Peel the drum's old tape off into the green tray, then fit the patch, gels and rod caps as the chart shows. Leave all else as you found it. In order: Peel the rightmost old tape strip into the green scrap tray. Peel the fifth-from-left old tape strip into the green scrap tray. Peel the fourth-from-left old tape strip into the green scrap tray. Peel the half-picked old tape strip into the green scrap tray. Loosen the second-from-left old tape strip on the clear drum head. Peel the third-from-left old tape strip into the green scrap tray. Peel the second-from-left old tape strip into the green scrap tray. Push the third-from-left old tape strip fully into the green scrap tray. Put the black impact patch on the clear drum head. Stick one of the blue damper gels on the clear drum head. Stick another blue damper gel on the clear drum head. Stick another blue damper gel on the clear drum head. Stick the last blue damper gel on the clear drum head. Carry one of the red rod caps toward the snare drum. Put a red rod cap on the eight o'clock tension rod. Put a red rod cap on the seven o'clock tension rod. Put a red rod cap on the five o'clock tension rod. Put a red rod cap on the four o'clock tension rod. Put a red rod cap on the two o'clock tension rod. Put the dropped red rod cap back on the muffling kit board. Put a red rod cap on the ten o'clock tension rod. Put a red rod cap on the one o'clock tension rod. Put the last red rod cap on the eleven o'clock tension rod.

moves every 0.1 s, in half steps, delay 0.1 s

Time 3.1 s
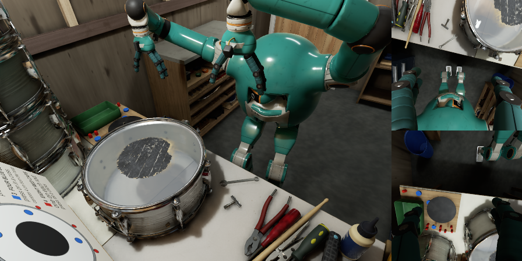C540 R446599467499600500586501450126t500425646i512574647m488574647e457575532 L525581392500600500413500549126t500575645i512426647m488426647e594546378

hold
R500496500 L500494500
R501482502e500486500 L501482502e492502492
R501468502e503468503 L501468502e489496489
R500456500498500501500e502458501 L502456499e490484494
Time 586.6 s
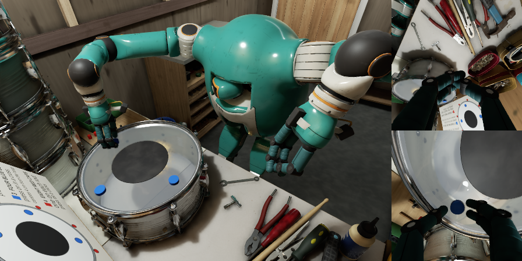C540 R425620385500600500511500401035t500474646i512525647m488526646e411570459 L536593325459591495502495400000t500499639i512507641m488500645e633549339

Rm500499500
R500498500
R500488500
R501482496
R503486482
R505492474
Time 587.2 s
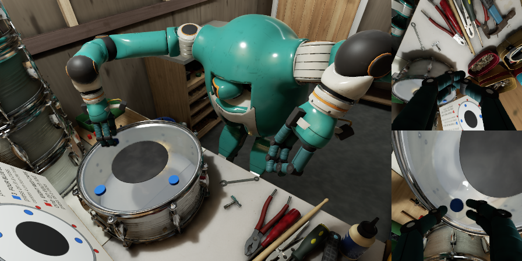C540 R425617384500600500511500401034t500474646i512525647m488525646e411569458 L536593325459591495502495400000t500499639i512507641m488500645e633549339

R503500472
R502508477
R501514487
R501514498
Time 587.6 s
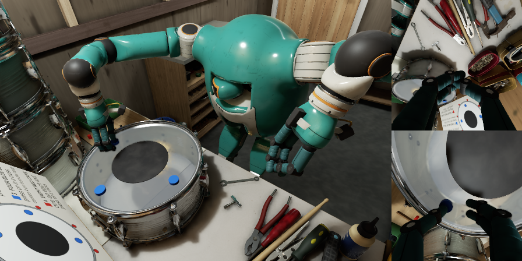C540 R426618379500600501511501401034t500474645i512525647m488525646e413570453 L536593325459591495502495400000t500499639i512507641m488500645e633549339

R500514500
hold
hold
hold
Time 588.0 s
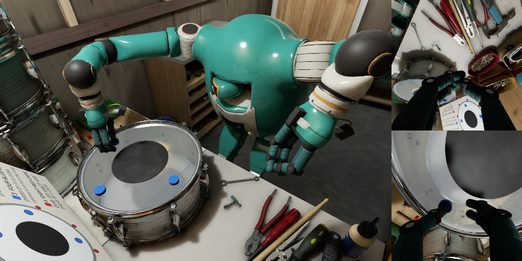C540 R426618379499600501511501401035t500474645i512525647m488525646e413570452 L536593326459591495502495400000t500499639i512507641m488500645e633549339

hold
R500494500
R499476504498498499500t500495501i500505500m500505500
R496458530498496499500t500486501i500513500m500513500
R492456560499492498500t500479500i500521500m500521500
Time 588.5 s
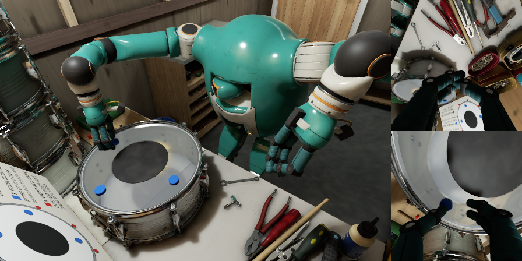C540 R426613381500600501513501401044t500469646i512530647m488530647e412568454 L536593325459591495502496400000t500499639i512507641m488500645e633549339

R486474587501488498500t500475500i500526500m500526500
R484494600501486498500t500479499i500522500m500522500
R485502604501486498500
R485502604503486497500e505476602
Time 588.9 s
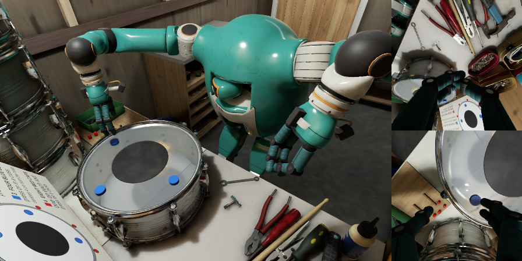C540 R423610399501600501521500402093t500444646i512555647m488554647e411566469 L536593325459591495502495400000t500499639i512507641m488500645e633549339

R485500606505486496500t500498500e515470606
R485500604503486497500e524466603
R485502604503486497500
R485502604503486497500
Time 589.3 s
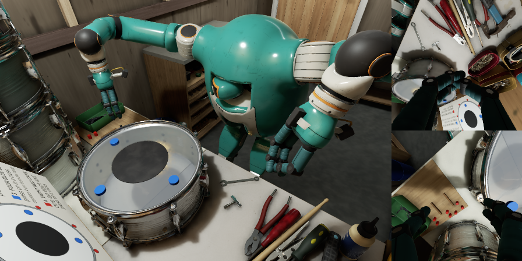C540 R420611422503600503531502405100t500441645i512558647m488558647e414559493 L536593325459591495502496400000t500499639i512507641m488500645e633549339

R485502604503484497500
R489508605503484497500
R493514604505486496500
R497520602505488496500
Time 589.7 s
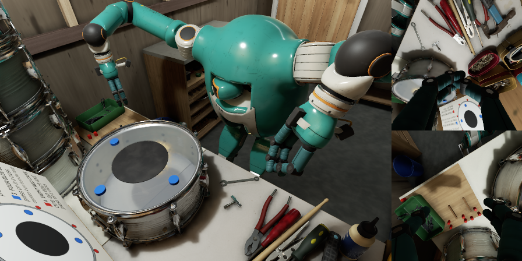C540 R418612446505600506542503409100t500441646i512558647m488558647e426549514 L536593325459591495502495400000t500499639i512507641m488500645e633550339

R501526601505488496500
R505532600505490495500
R508538597505490495500
R510540597505490495500
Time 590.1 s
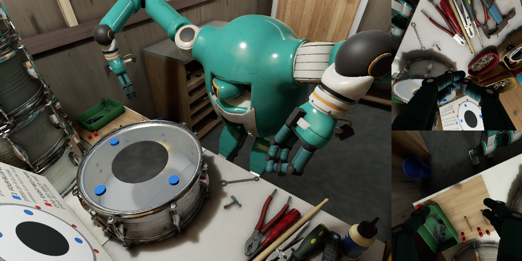C540 R419618468508599509550504413100t500441646i512558647m488558647e442539527 L536593325459591495502495400000t500499639i512507641m488500645e633550339

R512542596505490495500
R513542594505492496500
R512542590505492496500e538486517
R511538584505492496500
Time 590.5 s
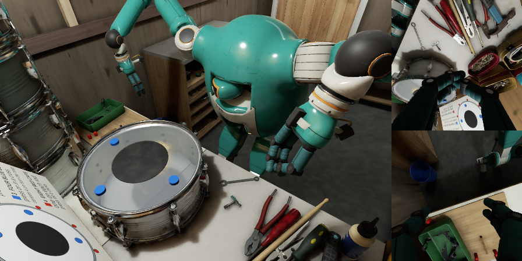C540 R422628489511599513556505417100t500441646i512558647m488558647e455532532 L536593325459591495502495400000t500499639i512507641m488500645e633550339

R508528566505492496500
R506520544
R504510522502498499500
hold
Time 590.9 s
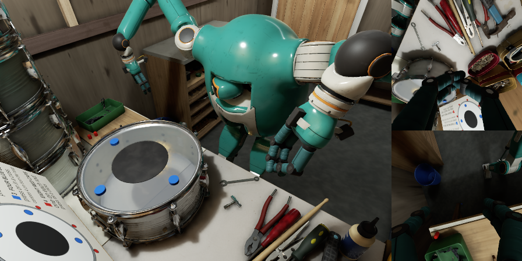C540 R424634502513598516560505420100t500441646i512558647m488558647e460530533 L536593325459591495502495400000t500499639i512507641m488500645e633549339

hold
hold
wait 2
B498497500
B495493500
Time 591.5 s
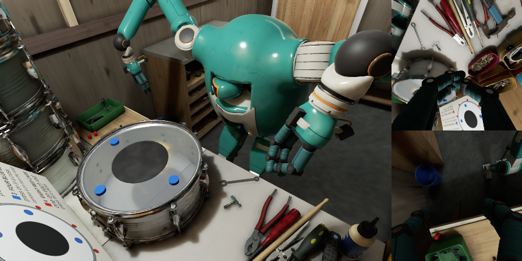C540 R424633502513598516560506420100t500441646i512558647m488558647e459530534 L536593326459591495502496400000t500499639i512507641m488500645e633549339

B491488500
B488483500
B484478500
B481474500
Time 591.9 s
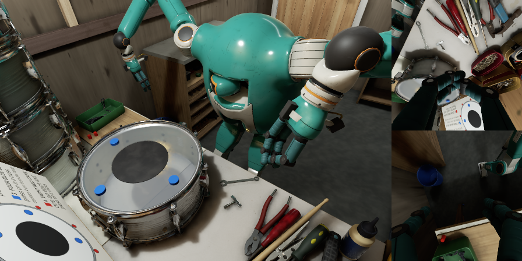C540 R422633509513598516560506420100t500441646i512558647m488558647e458530539 L534593332459591495502496400000t500499639i512507641m488500645e631549345

B479471500
B478468500
B476466500
B475465500
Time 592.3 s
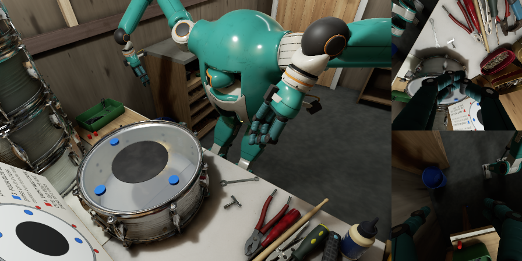C540 R418634525513598516560506420100t500441646i512558647m488558647e455530554 L530593348459591495502496400000t500499639i512507641m488500645e628549360

B474464500
B474464500
B474464500
B476466500
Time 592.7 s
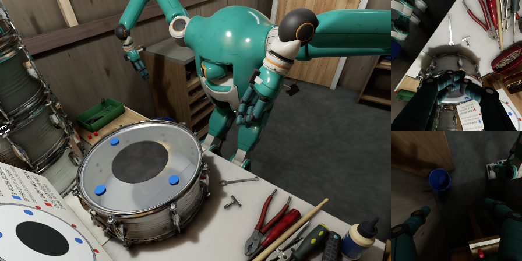C540 R414634544513598516560505420100t500441646i512558647m488558647e450530573 L526593368459591495502495400000t500499639i512507641m488500645e623549379

B478468500
B480471500
B481474500
B484479500
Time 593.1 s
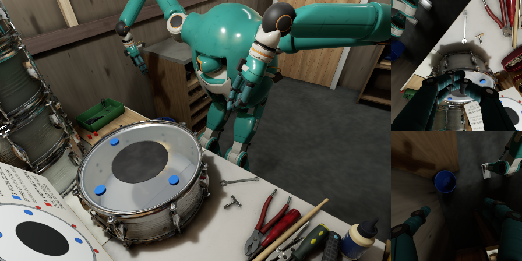C540 R410634560513598516560505420100t500441646i512558647m488558647e446530590 L522593384459591495502495400000t500499639i512507641m488500645e619549396

B488483500
B491487500
B495492500
hold
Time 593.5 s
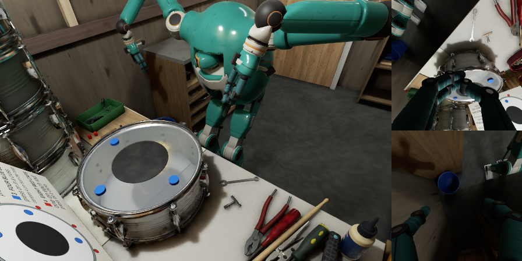C540 R407634569513598516560505420100t500441646i512558647m488558647e444530601 L520593393459591495502495400000t500499639i512507641m488500645e617549406

hold
R501500496t500502500 L503504497
R502512493500506500500t500511500i500492500m500491500 L515510502501496496500
R505526488498512501500t500513500i500489500m500488500 L531520508502492491500
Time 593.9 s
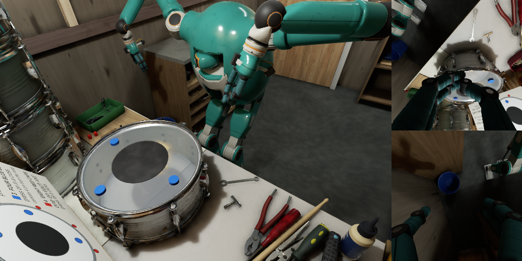C540 R408634568513598516559506420099t500442646i512558647m488558647e443530600 L520594392460591495502496400000t500499639i512507641m488500645e617549406

R510542476497518503500i500489500m500488500 L555536510502486485500
R514554467495524505500t500505500i500489500m500488500 L574552511503482481500
R517562462495530505500t500503500i500490500m500495500 L585558514506480478500
R516566458495532505500t500504500i500496500m500495500 L587560515508480475500
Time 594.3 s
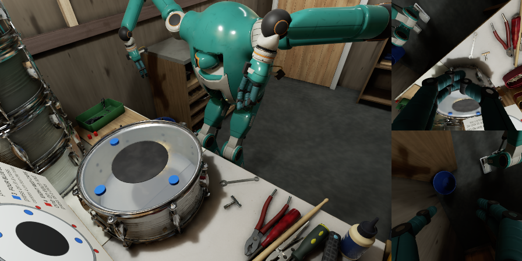C540 R411646562513599511543505410071t500454646i512542647m488542647e434534597 L536604395474596493515497401000t500499639i512507641m488500645e624553413

R516570458497532505500t500506500i500496500m500496500 L587562515508480475500
R516570458497532505500t500499500i500497500 L587562515508480477500e532514541
R516570458496532507500t500511499i500487499m500487499 L587564514510478476500e527512536
R516566460496532507500t500504500i500497500m500497500 L580566513508480477500e519504530
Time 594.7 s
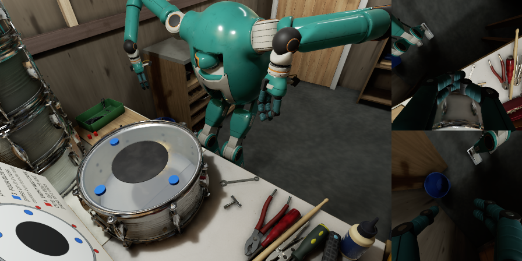C540 R414659553511599507523504403065t500457646i512539647m488539647e424540593 L553617398490599496527499404000t500499639i512507641m488500645e630555420

R512550470497524505500t500516498i500490499m500490499 L559554511506486484500e518502526
R509534481499516502500t500498500i500505500m500505500 L539536508502490493500e519532524
R506526484499514502500 L533528506501492498500e523568525
R506524484499512504500 L531530506499494498500e523582529
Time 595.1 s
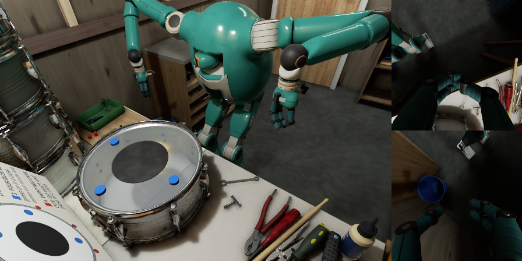C540 R416669547509600503506503400050t500466645i512533646m488533646e415549589 L565627400499600500537500407000t500499639i512507641m488500645e634558426

R506526484499512504500 L531532508501494498500e520572534
R510540476499518502500 L541546512501492498500e520564549
R512552468499524504500 L551564513499488498500e520512557
R515560463498528507500 L558578515500488500500e519452555
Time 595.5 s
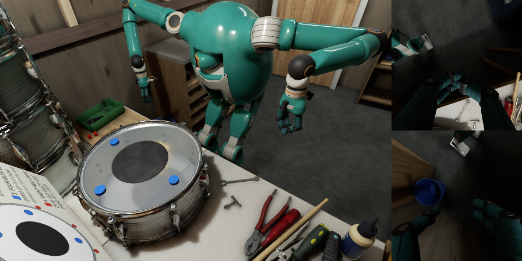C540 R418677542507600502494502400060t500461645i512538646m488537646e410555585 L573636402500600500542500409000t500499639i512507641m488500645e639574434

R516566460498532507500 L563584518500488500500e511432540
R516568460500532506500 L565586517499486498500e501438518
R516562460500530506500 L565588517499486498500e496444501
R514552467500526506500 L563588518498486501500e486450481
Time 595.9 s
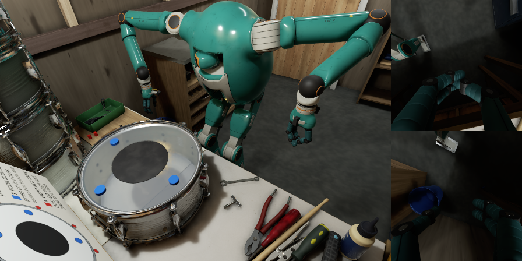C540 R422691534503600500472501404060t500461645i512538646m488538646e402571577 L587655406500600501552500415000t500499639i512507641m488500645e641563443

R510538476499518504500 L563588518498486501500e481458460
R506522486501510502500 L561586517498488501500e475470438
L557580511498488501500e455472404
R500502500500502500500 L548570510498488501500e440480388
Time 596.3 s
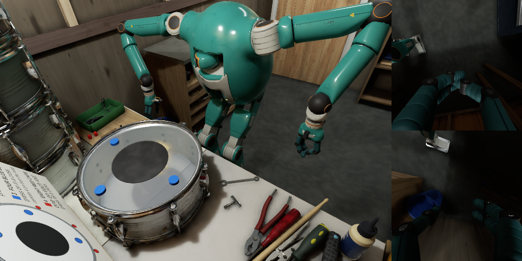C540 R423698529500600500461500408060t500461645i512538646m488538646e400582571 L601674410500600500561500421000t500499639i512507641m488500645e637554434

L532554510499492502500e445500407
L517532508e467508447
L507514504500498500500
L502504499500498500500
